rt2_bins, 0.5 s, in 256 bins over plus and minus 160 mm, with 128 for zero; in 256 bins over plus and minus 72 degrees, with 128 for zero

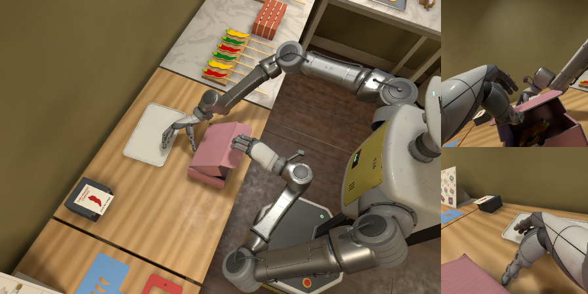R 734 29 58, -18 64 -74, 96 27 0, 104, tips 9 -10 133, 25 112 135, 7 112 136, -11 113 131. L 493 5 214, 63 -28 -73, -76 -1 -65, 52, tips 13 -15 134, 25 -83 135, 6 -83 135, -12 -83 132. Base. Camera 469 557 1145, 9 -48 -87, -92 -37 11

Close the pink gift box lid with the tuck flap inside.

0 127 123 128 128 128 126 0 128 128 128 128 128 128 128 128 128 128 128 128 148 128 137 127 136 128 148 129 123 128 128 132 128 128 131 128 128 128 128 128 128 128
